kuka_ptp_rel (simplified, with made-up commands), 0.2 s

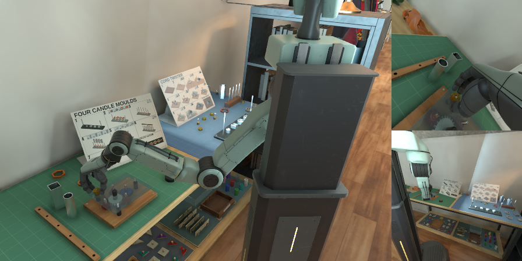R joints -92 32 87 -15 -85 20, 91 686 76, 1 0 -100, 37 93 0, 30, tips 18 33 149, 31 82 150, 8 83 150, -13 48 78. Torso joints 631. Base. Camera -800 358 821, 88 -5 -47, -4 -100 3

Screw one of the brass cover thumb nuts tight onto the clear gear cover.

PTP_REL {A1 1.55, A2 -0.09, A3 0.30, A4 5.08, A5 0.94, A6 -7.31}
GRIP(26.8)
SET_index({index_x 0.0, index_y -1.6, index_z 0.0})
SET_middle({middle_x -0.4, middle_y -2.1, middle_z 0.0})
